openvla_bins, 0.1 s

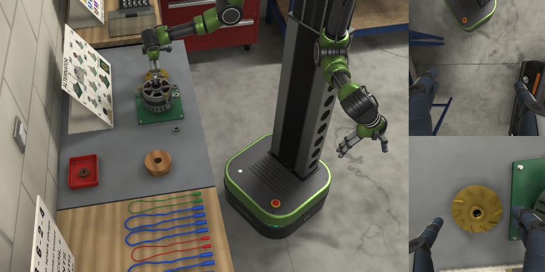R -223 -304 2082, 3 66 75, 15 74 -66, 119, tips 0 -69 146, 12 68 146, -12 67 147. L 524 47 1499, 3 65 76, 100 -6 2, 126, tips 0 75 145, 12 -74 147, -12 -74 147. Base. Camera 1439, -3 -65 -76

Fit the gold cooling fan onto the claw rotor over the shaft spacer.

128 128 128 128 128 128 241 128 128 128 128 128 128 128 128 128 128 128 128 128 128 128 255 128 128 128 128 128 128 128 128 128 128 128 128
